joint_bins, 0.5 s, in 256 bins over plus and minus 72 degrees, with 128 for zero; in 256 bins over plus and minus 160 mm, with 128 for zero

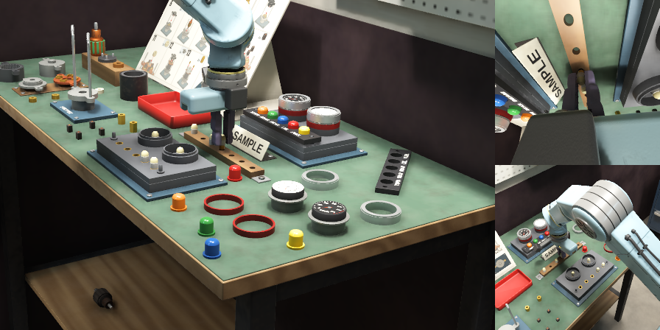R joints -16 47 -28 92 12 57 52, 623 -21 35, 0 0 -100, -100 1 0, 10. Torso joints 502. Camera -80 -1145 496, 52 78 -36, 84 -55 3

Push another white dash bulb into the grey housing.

121 108 124 156 128 117 128 0 128
